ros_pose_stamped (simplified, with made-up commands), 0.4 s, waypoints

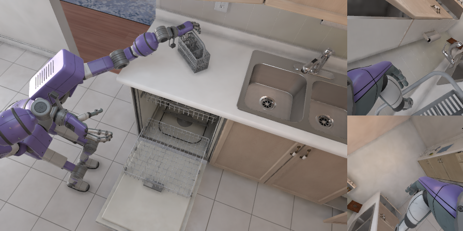R 483 -123 1263, 73 59 -35, 63 -78 0, 96, tips 15 -12 123, 21 106 124, 4 106 125, -13 107 122. L 704 645 1108, 52 46 -72, -54 -48 -69, 32, tips 15 -24 124, 21 -70 125, 4 -72 125, -12 -70 122. Camera 825 -554 2114, -9 53 -84, 97 24 4
right_pose: {position: {x: 0.4829, y: -0.1226, z: 1.2629}, orientation: {x: -0.776, y: -0.273, z: -0.536, w: 0.190}}
right_gripper: {position: 0.0960}
right_thumb: {thumb_x: 0.0149, thumb_y: -0.0120, thumb_z: 0.1231}
right_index: {index_x: 0.0211, index_y: 0.1056, index_z: 0.1242}
right_middle: {middle_x: 0.0039, middle_y: 0.1063, middle_z: 0.1253}
right_ring: {ring_x: -0.0125, ring_y: 0.1067, ring_z: 0.1216}
left_pose: {position: {x: 0.7038, y: 0.6450, z: 1.1084}, orientation: {x: -0.845, y: 0.382, z: -0.157, w: 0.340}}
left_gripper: {position: 0.0320}
left_thumb: {thumb_x: 0.0152, thumb_y: -0.0242, thumb_z: 0.1237}
left_index: {index_x: 0.0208, index_y: -0.0701, index_z: 0.1251}
left_middle: {middle_x: 0.0042, middle_y: -0.0723, middle_z: 0.1250}
left_ring: {ring_x: -0.0123, ring_y: -0.0701, ring_z: 0.1216}

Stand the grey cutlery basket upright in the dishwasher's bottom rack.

right_pose: {position: {x: 0.4828, y: -0.1224, z: 1.2630}, orientation: {x: -0.776, y: -0.273, z: -0.537, w: 0.190}}
left_pose: {position: {x: 0.7065, y: 0.6475, z: 1.1049}, orientation: {x: -0.845, y: 0.381, z: -0.156, w: 0.341}}
left_gripper: {position: 0.0220}
left_thumb: {thumb_x: 0.0152, thumb_y: -0.0281, thumb_z: 0.1242}
left_index: {index_x: 0.0208, index_y: -0.0630, index_z: 0.1255}
left_middle: {middle_x: 0.0042, middle_y: -0.0646, middle_z: 0.1251}
left_ring: {ring_x: -0.0124, ring_y: -0.0616, ring_z: 0.1217}
